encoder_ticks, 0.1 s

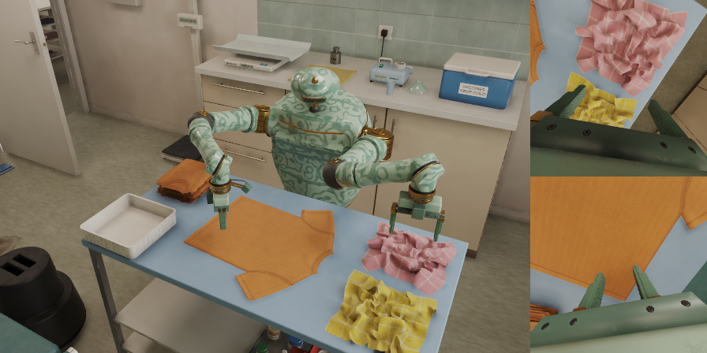R joints 125 18 -104 73 -104 104 -104, 619 -102 92, 0 1 -100, 83 55 1, 49. L joints 112 -11 67 94 23 148 46, 489 469 165, 0 0 -100, -19 98 0, 110. Torso joints 168. Base. Camera 1601 619 1001, -74 -42 -52, -49 87 -2
3465,2258,862,2880,860,3235,863,49,3317,1922,2815,3115,2313,3737,2566,110,168,0,0,2048

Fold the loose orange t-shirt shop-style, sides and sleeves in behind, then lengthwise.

3455,2280,853,2856,853,3233,912,44,3316,1922,2815,3114,2314,3737,2566,110,168,0,0,2048
